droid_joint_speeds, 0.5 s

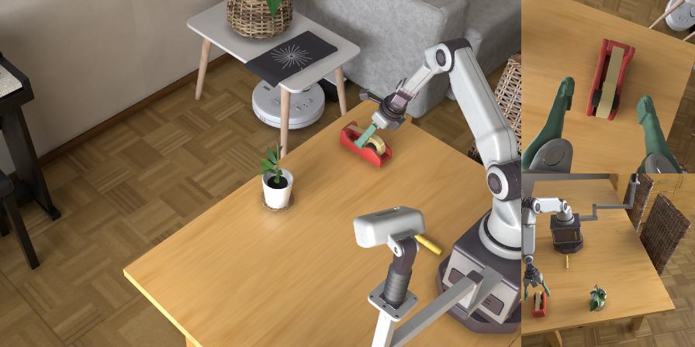R joints 23 59 93 47 12 110, 497 -175 79, 36 2 -93, 3 -100 -1, 100. Camera -280 1034 1375, 49 -49 -72, -70 -72 1

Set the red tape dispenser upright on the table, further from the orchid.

[0.02, -0.39, 0.14, -0.53, 0.20, 0.53, 0.00]
